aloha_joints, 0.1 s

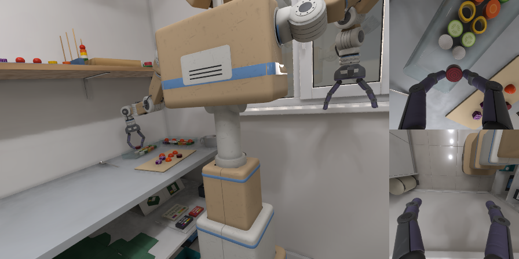R joints -31 128 14 139 -51 5 66, 248 -381 263, 0 0 -100, 0 100 0, 126, tips 0 -74 146, 0 74 147. L joints 14 38 74 49 44 -94 22, 107 720 74, 9 -7 -99, 80 -59 11, 31, tips 0 24 146, 0 -23 146. Torso joints 692. Base. Camera -714 -370 381, 79 59 -18, 58 -81 -12
[0.238, 0.671, 1.288, 0.861, 0.776, -1.632, 0.378, 0.25, 0.000, 0.024, 0.146, 0.000, -0.023, 0.146, -0.549, 2.237, 0.245, 2.417, -0.894, 0.092, 1.149, 1.00, 0.000, -0.074, 0.146, 0.000, 0.074, 0.147, 0.692, 0.000, 0.000, 0.000]

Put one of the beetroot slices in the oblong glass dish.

[0.246, 0.692, 1.304, 0.825, 0.754, -1.601, 0.384, 0.13, 0.000, 0.021, 0.145, 0.000, -0.017, 0.144, -0.550, 2.237, 0.246, 2.416, -0.894, 0.093, 1.148, 1.00, 0.000, -0.074, 0.146, 0.000, 0.074, 0.147, 0.692, 0.000, 0.000, 0.000]
